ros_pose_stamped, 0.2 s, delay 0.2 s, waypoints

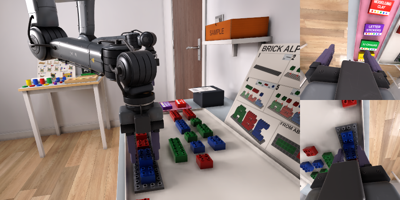R 292 -421 809, 0 0 -100, -99 -12 0, 44. L 320 140 881, 0 0 -100, 0 -100 0, 94. Base. Camera 323 -821 1062, -2 96 -28, 100 0 -7
right_pose: {position: {x: 0.2924, y: -0.4213, z: 0.8093}, orientation: {x: 0.748, y: -0.663, z: 0.001, w: 0.000}}
right_gripper: {position: 0.0443}
left_pose: {position: {x: 0.3196, y: 0.1402, z: 0.8808}, orientation: {x: -1.000, y: 0.000, z: 0.000, w: 0.000}}
left_gripper: {position: 0.0940}
base: {forward: 0.0000, left: 0.0000, turn_left: 0.000}

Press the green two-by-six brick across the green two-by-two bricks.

right_pose: {position: {x: 0.3128, y: -0.4051, z: 0.8540}, orientation: {x: 0.748, y: -0.663, z: 0.002, w: 0.000}}
left_pose: {position: {x: 0.3195, y: 0.1401, z: 0.8808}, orientation: {x: -1.000, y: 0.000, z: 0.000, w: 0.000}}
base: {forward: -0.0001, left: -0.0003, turn_left: 0.001}
